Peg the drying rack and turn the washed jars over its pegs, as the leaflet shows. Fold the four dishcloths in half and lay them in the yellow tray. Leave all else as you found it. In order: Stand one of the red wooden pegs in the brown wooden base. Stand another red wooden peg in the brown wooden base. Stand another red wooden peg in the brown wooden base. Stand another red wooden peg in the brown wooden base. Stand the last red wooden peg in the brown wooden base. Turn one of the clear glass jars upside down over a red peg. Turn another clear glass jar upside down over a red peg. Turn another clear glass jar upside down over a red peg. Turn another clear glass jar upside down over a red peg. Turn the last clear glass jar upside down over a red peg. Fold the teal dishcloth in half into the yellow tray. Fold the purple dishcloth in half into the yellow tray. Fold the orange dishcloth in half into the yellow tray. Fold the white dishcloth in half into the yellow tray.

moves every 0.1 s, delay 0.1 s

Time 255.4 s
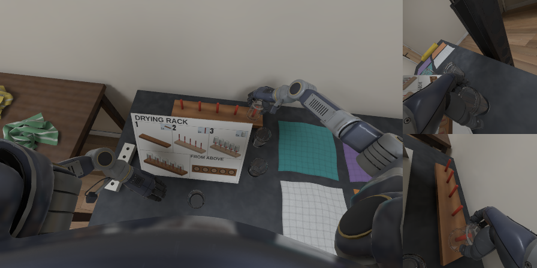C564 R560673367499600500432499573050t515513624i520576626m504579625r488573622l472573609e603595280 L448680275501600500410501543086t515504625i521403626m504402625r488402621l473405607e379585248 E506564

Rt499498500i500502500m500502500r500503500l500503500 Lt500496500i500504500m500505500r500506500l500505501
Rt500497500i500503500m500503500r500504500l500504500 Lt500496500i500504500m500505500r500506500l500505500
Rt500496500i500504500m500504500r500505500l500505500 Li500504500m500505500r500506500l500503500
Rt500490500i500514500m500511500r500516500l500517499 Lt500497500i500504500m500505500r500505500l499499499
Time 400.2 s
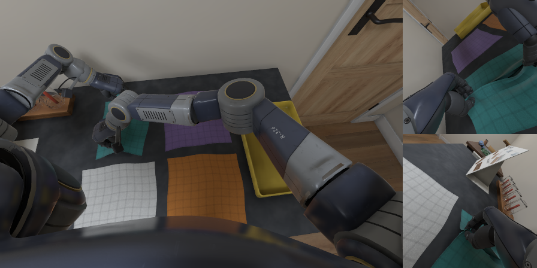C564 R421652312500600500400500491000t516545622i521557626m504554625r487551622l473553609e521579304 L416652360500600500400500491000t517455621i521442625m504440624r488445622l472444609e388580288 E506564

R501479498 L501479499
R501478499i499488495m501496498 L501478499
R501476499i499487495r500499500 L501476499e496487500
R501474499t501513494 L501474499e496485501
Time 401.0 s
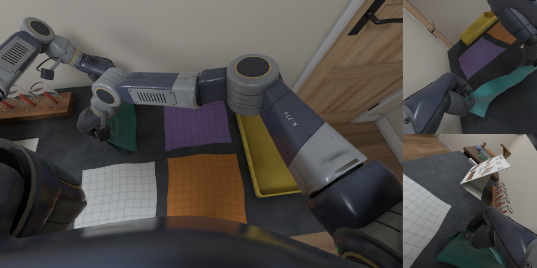C564 R421631311500600500400500491000t516545622i521557626m504554625r487550622l472552609e523568308 L416631360500600500400500491000t517455621i521442625m504440624r488445622l472444609e384570285 E506564

R501476499 L501476499
R501479499 L501478499
R501482499 L501482499e500491503
R501486498 L501486499e500491502
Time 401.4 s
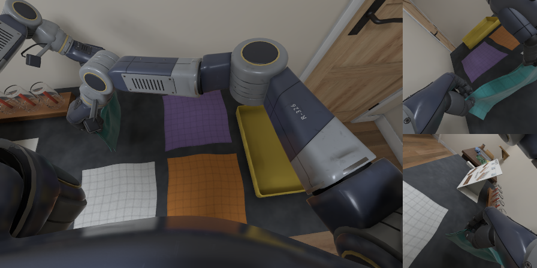C564 R421622312500600500400500491000t516545622i521557626m504554625r487550622l472552609e524562310 L416622360500600500400500491000t517455621i521442625m504440624r488445622l472444609e382565285 E506564

R501490498 L501491498e500494502
R501494499 L501494498
R501497499
L501498499
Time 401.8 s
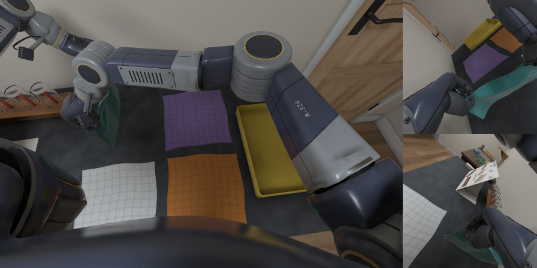C564 R421616312500600500400500491000t516545622i521557626m504554625r487550622l472552609e524559310 L416616360500600500400500491000t517455621i521442625m504440624r488445622l472444609e382562285 E506564

hold
hold
hold
hold
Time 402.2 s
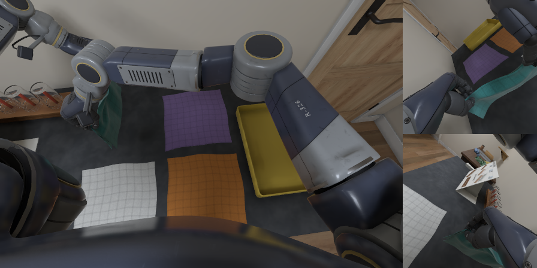C564 R421616312500600500400500491000t516545622i521557626m504554625r487550622l472552609e524559310 L417616360500600500400500491000t517455621i521442625m504440624r488445622l472444609e382562285 E506564

hold
R501500498
hold
hold
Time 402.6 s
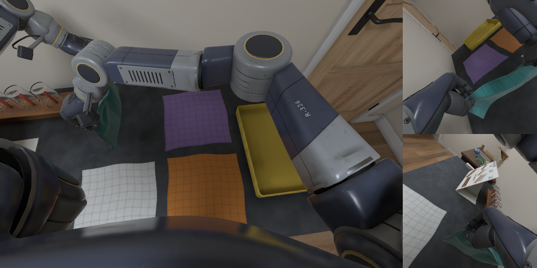C564 R421616312500600500400500491000t516545622i521557626m504554625r487550622l472552609e524559310 L416616360500600500400500491000t517455621i521442625m504440624r488445622l472444609e382562285 E506564

hold
hold
hold
hold
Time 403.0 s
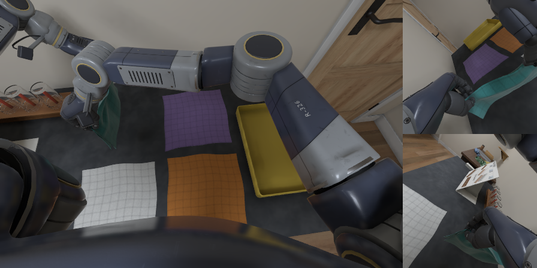C564 R421616311500600500400500491000t516545622i521557626m504554625r487550622l472552609e524560310 L416616360500600500400500491000t517455621i521442625m504440624r488445622l472444609e382562285 E506564

hold
hold
hold
hold
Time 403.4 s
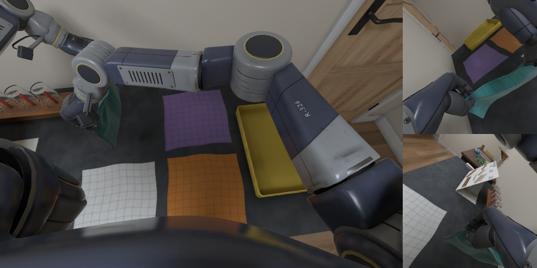C564 R421616311500600500400500491000t516545622i521557626m504554625r487550622l472552609e524560310 L417616360500600500400500491000t517455621i521442625m504440624r488445622l472444609e382562285 E506564

hold
R507499498 L507499498
R514499497 L514499497
R521499496 L521499496
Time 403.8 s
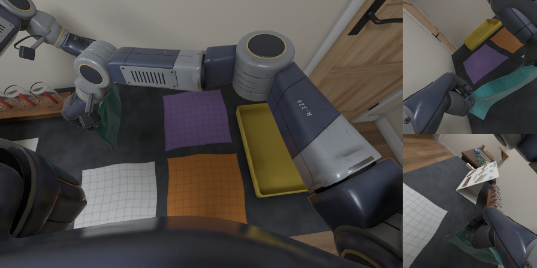C564 R422616311500600500400500491000t516545622i521557626m504554625r487550622l472552609e525559310 L418616360500600500400500491000t517455621i521442625m504440624r488445622l472444609e382562285 E506564

R527499495e524495508 L527499495
R532499494 L531498494e501498502
R534499494 L533498494500499500500e502498504
R535499494500499500500 L535498494e503501505
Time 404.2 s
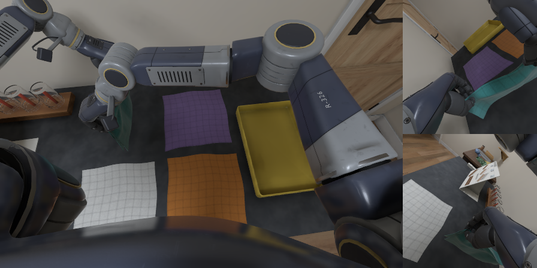C564 R435616309500600500400500491000t516545622i521557626m504554625r487550622l472552609e536557314 L430616358499600500400499491000t517455621i521442625m504440624r488445622l472444609e382562285 E506564

R535499494 L535499494e504500507
R535499494 L535499494e505499509
R535499494 L535499494e505498509
R535499494 L535499493
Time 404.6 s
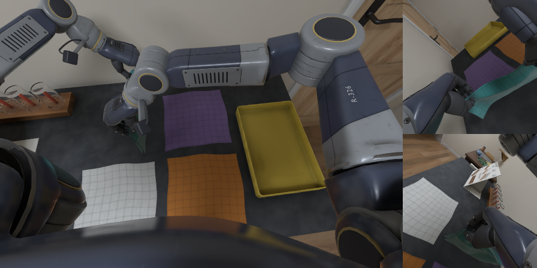C564 R450616307499600500400499490000t516545622i521557626m504554625r487550622l472552609e551556316 L445616356499600500400499490000t517455621i521442625m504440624r488445622l472444609e384561288 E506564

R535499494 L534498493
R535499493 L534498494
R535499493e532499494 L535499494e509498513
R535499494500499499500e532497492 L535499494500499499500e510496514
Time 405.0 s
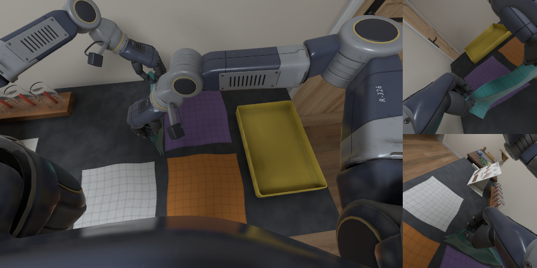C564 R465616305499600500400499490000t516545622i521557626m504554625r487550622l472552609e567556315 L460616354500600500400500490000t517455621i521442625m504440624r488445622l472444609e386561293 E506564

R535499494e532499490 L534499494e512494516
R535499494e533501488 L534498494e513497516
R535499494e534501486 L535498494e516497518
R535500494e533500484 L535499494
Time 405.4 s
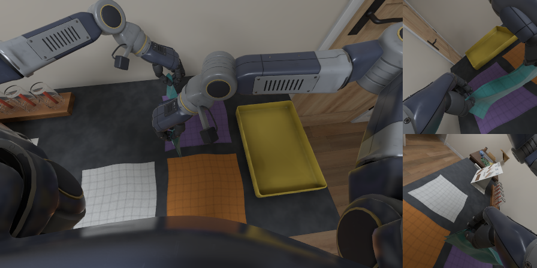C564 R481616303500600500401500490000t516545622i521557626m504554625r487550622l472552609e582555310 L475616351500600500401500489000t517455621i521442625m504440624r488445622l472444609e391559300 E506564

R535500494e533503481 L534499493
R535499494e532502479 L534498493501499500500
R534499493499499500500e533503476 L534499494
R535499493e530502474 L534499494
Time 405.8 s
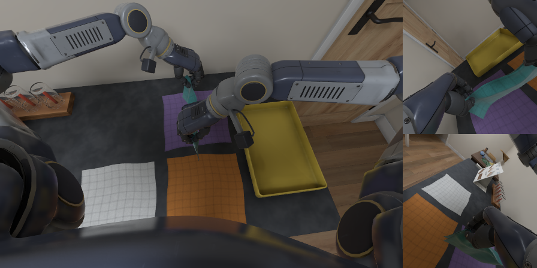C564 R496615301500600500401500489000t516545622i521557626m504554625r487550622l472552609e597555302 L491615349500600500401500489000t517455621i521442625m504440624r488445622l472444609e398556307 E506564

R535500494 L534499494
R534500494 L534499494
R534499494 L534498494
R534499494 L534499494e528495515
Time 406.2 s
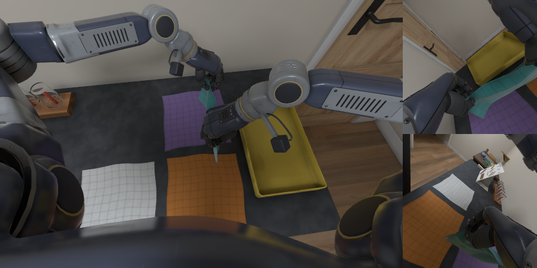C564 R509615299499600500401499489000t516545622i521557626m504554625r487550622l472552609e610557288 L504615347500600500401500488000t517455621i521442625m504440624r488445622l472444609e408555315 E506564

R534499494500499499500 L534499494
R534499494e519501464 L533499494
R534500494e517501462 L533499494500499500500
R534500494e514500462 L533499494
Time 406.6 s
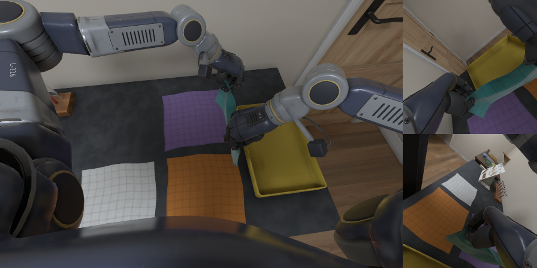C564 R527615296499600500401499488000t516545622i521557626m504554625r487550622l472552609e621559272 L521615345500600500401500488000t517455621i521442625m504440624r488445622l472444609e420553321 E506564

R534499494 L533498494
R534499494 L533499494e531498507
R534499494 L533499494e533498506
R534500494 L533499494e531500504
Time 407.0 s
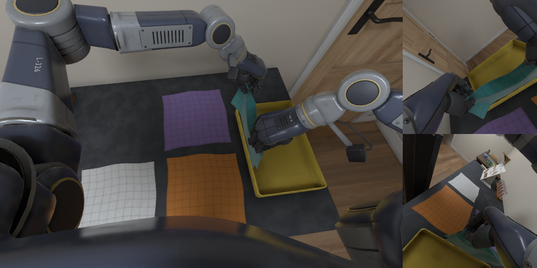C564 R542615294499600500401499488000t516545622i521557626m504554625r487550622l472552609e626560253 L536615343499600500401499488000t517455621i521442625m504440624r488445622l472444609e434552325 E506564

R533500494 L533499494e531500502
R533499494e500499471 L532499494
R533499494499499499500 L532499494
R533501495 L533500495501499499500
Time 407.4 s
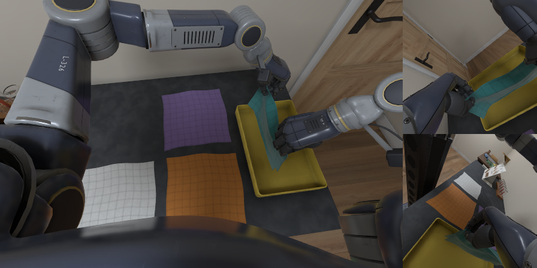C564 R557614292499600500401499488000t516545622i521557626m504554625r487550622l472552609e627560238 L551614341499600500401499488000t517455621i521442625m504440624r488445622l472444609e448551326 E506564

R533503496 L533502496
R533504498e498499484 L532504498
R533505499e498498489 L532506499500500500500
R532507500e498502493 L532507500
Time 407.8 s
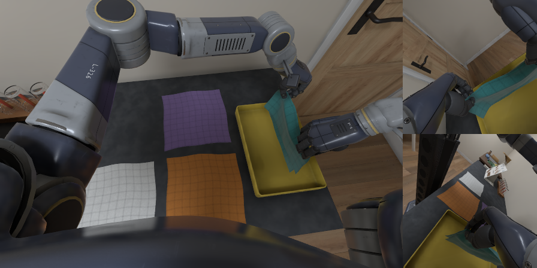C564 R573616291499600500401499487000t516545622i521557626m504554625r487550622l472552609e626561228 L566616340500600500401500487000t517455621i521442625m504440624r488445622l472444609e463554325 E506564

R531509501e499503495 L531509501
R529510501e499503498 L529509502
R525509502e500503500 L525508502
R518507502e500503502 L518506502
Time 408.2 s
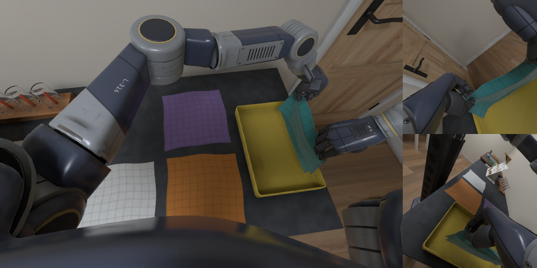C564 R585620292499600499401499487000t516545622i521557626m504554625r487550622l472552609e625562225 L579620341499600499401499487000t517455621i521442625m504440624r488445622l472444609e479559319 E506564

R512504501e501500502 L512505500
R506502500e501498502 L505501500
Re500502501
hold
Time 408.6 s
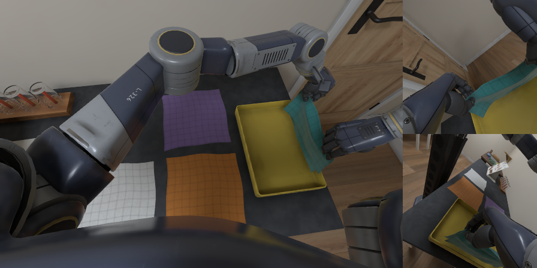C564 R591622293500600499401500487000t516545622i521557626m504554625r487550622l472552609e625562225 L585622342500600500401499487000t517455621i521442625m504440624r488445622l472444609e486561315 E506564

hold
L499500499
hold
R498499500
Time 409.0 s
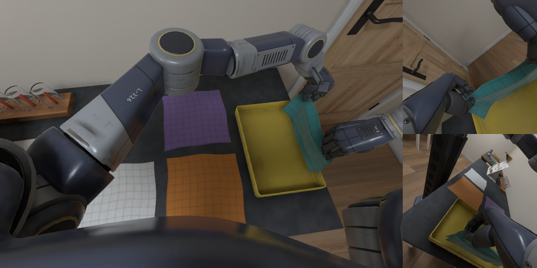C564 R591623293500600499401500487000t516545622i521557626m504554625r487550622l472552609e625563225 L585623342500600500401500487000t517455621i521442625m504440624r488445622l472444609e486561315 E506564

R497498500
hold
hold
hold
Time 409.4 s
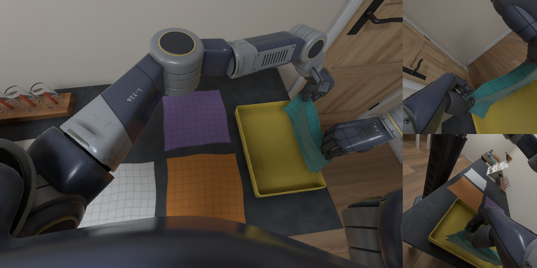C564 R591623293500600499401500487000t516545622i521557626m504554625r487550622l472552609e625563225 L585623342500600500401500487000t517455621i521442625m504440624r488445622l472444609e486561315 E506564

hold
hold
hold
hold
hold
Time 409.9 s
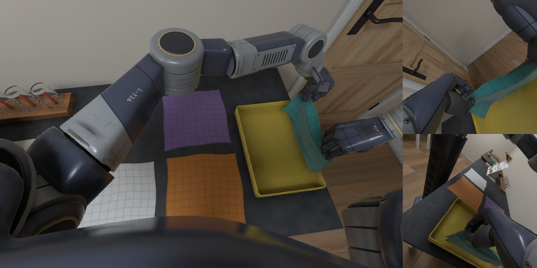C564 R591623293500600499401500487000t516545622i521557626m504554625r487550622l472552609e625563225 L585623342500600500401500487000t517455621i521442625m504440624r488445622l472444609e486561315 E506564

hold
R499502499 L499502498
R499506499 L499505498
R498510499 L498509499
R498512499 L498512499
